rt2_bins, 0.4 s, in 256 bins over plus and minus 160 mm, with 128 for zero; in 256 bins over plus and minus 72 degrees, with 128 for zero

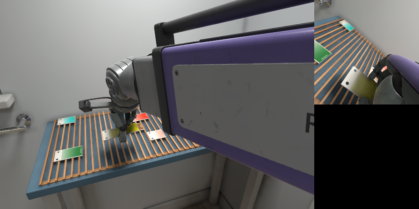R 654 162 75, 0 1 -100, 100 0 0, 19, tips 17 21 105, 17 75 105, 6 35 82, -8 31 75, -18 32 67. Base. Camera 192 208 396, 84 -29 -45, -33 -94 -1

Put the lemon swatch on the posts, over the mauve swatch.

0 139 52 128 128 128 128 210 128 128 128 128 128 128 128 128 128 128 128 128 128 128 128 128 128 128
